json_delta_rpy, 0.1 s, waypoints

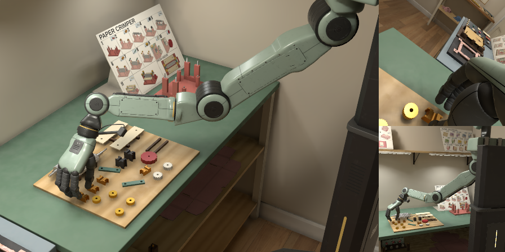R 548 543 52, 0 0 -100, -13 99 0, 30, tips 20 32 149, 27 80 150, 5 80 150, -16 81 145. Base. Camera -439 1326 1099, 50 -67 -55, -79 -62 3

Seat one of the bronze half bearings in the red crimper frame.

{"arm": {"position": {"x": -1.6, "y": -1.2, "z": -24.0}, "rotation": {"roll": 0.0, "pitch": -0.3, "yaw": 0.4}, "grip": 0.16, "thumb": {"thumb_x": 0.0, "thumb_y": 5.8, "thumb_z": 0.0}, "index": {"index_x": 0.0, "index_y": -5.0, "index_z": 0.0}, "middle": {"middle_x": 0.0, "middle_y": -6.2, "middle_z": 0.0}, "ring": {"ring_x": 0.0, "ring_y": -6.6, "ring_z": 0.0}}, "base": {"forward": 0.5, "left": 0.0, "turn_left": 0.0}}
